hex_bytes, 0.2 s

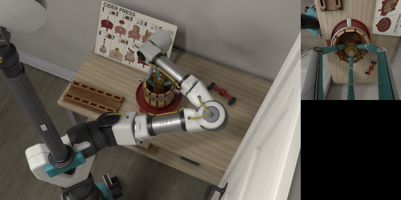R 33 1379 899, 1 100 1, 82 -2 57, 46, tips 0 -29 199, 25 15 199, -25 15 199. Base. Camera 1595, 0 87 50, 100 1 0

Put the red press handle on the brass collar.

7FF8226CA8048007E3B0E8007D77F781A81A8007E580C800800800800
